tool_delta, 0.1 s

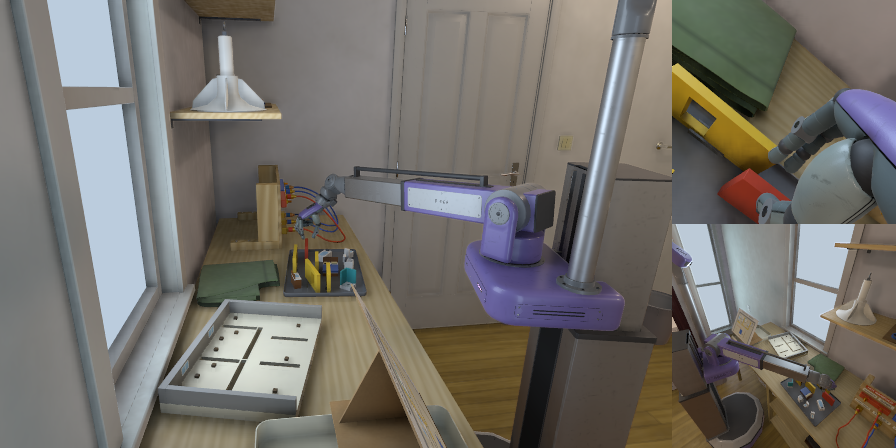R -103 552 1580, 2 100 -1, -99 2 -11, 26, tips 15 27 122, 23 68 123, 6 69 123, -8 31 78, -18 32 70. Base. Camera 1471, 0 30 95, 100 -1 0

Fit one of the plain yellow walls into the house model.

R546489495499500503499t500500500i500498500m501500500r500500499l501500501 B500500500
